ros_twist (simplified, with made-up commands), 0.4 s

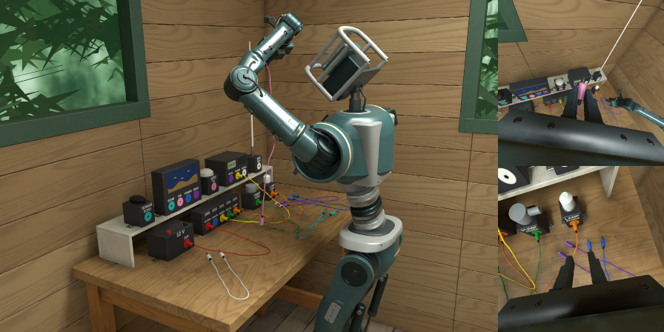R 444 -397 980, 50 0 -86, 0 -100 0, 27. L 375 -5 1498, 72 -39 -57, -47 -88 -1, 12. Base. Camera -493 1423 1559, 53 -80 -26, -84 -55 -3

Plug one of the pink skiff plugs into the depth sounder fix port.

right_twist: {linear: {x: 0.000, y: 0.000, z: 0.000}, angular: {x: 0.00, y: 0.00, z: 0.00}}
right_gripper: {position: 0.027}
left_twist: {linear: {x: 0.000, y: 0.000, z: 0.000}, angular: {x: 0.00, y: 0.00, z: 0.00}}
left_gripper: {position: 0.000}
cmd_vel: {linear: {x: 0.000, y: 0.000}, angular: {z: 0.000}}
